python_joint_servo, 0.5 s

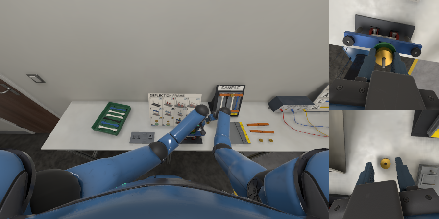R joints 23 24 61 11 -72 -40, 604 -395 56, 30 7 -95, 25 -97 0, 46. L joints -48 36 66 0 -102 48, 453 -203 177, -1 0 -100, 0 -100 0, 34. Torso joints 830. Base. Head 0 54. Camera 104 0 897, 59 0 -81, 0 -100 0
right.servo_j([0.404, 0.426, 1.070, 0.196, -1.251, -0.694])
right.gripper.move(0.046)
left.servo_j([-0.841, 0.624, 1.155, 0.006, -1.780, 0.841])
left.gripper.move(0.034)
torso.move(0.830)
base.move(0.000, 0.000, 0.000)
head.move(0.001, 0.942)

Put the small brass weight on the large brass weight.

left.servo_j([-0.841, 0.623, 1.156, 0.006, -1.780, 0.841])
left.gripper.move(0.050)
